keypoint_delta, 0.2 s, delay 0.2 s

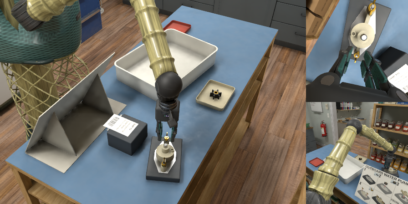R 54 899 836, 0 100 1, -99 0 12, 34. Base. Camera 989, 0 67 75, 100 0 0

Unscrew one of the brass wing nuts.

R501500500466500504534500496 B500500500
